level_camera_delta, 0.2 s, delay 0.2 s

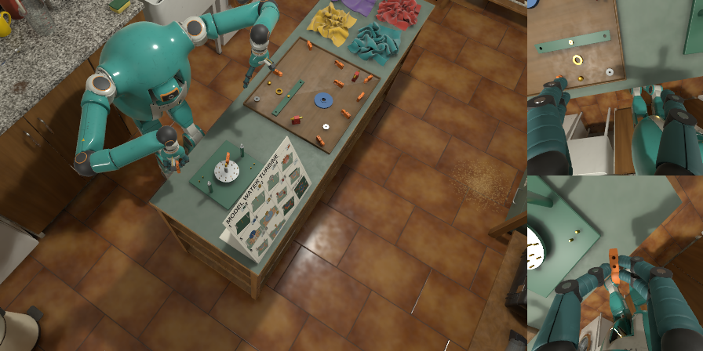R -320 1408 695, -2 100 0, -98 -3 -19, 7, tips 0 -13 145, 12 11 147, -12 11 146. L 11 1290 1067, 0 100 1, -74 0 -68, 126, tips 0 75 145, 12 -74 147, -12 -74 147. Base. Camera 1520, 2 91 42, 100 -2 0

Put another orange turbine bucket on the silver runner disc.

R597495532499476500493t500516493i500487494m500488495 L500500500500500500500 B500500500
